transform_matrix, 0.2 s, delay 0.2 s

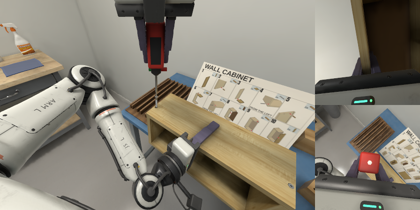R 464 141 373, 40 14 -91, 32 -95 0, 42. L 434 -60 182, 85 -52 0, 0 0 -100, 16. Base. Camera 149 27 502, 70 24 -68, 33 -94 0
right matrix: 0.856 0.324 0.402 0.464 0.294 -0.946 0.135 0.141 0.425 0.002 -0.905 0.373; gripper: 0.042
left matrix: -0.521 0.000 0.854 0.434 -0.854 0.001 -0.521 -0.060 -0.001 -1.000 0.000 0.182; gripper: 0.016
base: 0.000 0.000 0.000

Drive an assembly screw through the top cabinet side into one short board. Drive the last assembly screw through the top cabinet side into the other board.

right matrix: 0.857 0.323 0.402 0.463 0.293 -0.946 0.135 0.141 0.424 0.002 -0.906 0.367; gripper: 0.032
left matrix: -0.520 0.000 0.854 0.433 -0.854 0.001 -0.520 -0.060 -0.001 -1.000 0.000 0.183; gripper: 0.000
